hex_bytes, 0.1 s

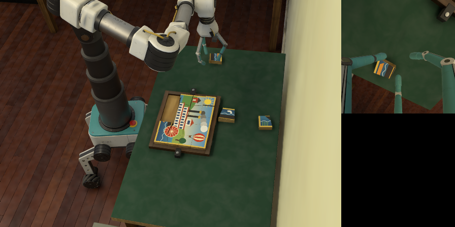R 36 1289 1301, 2 100 -2, -98 2 22, 60, tips 0 -36 199, 32 18 200, -31 18 200. Base. Camera 1354, -8 78 62, 99 10 0

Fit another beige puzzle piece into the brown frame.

79C7D88547F48077CAA7A800800800800800800800800800800800800
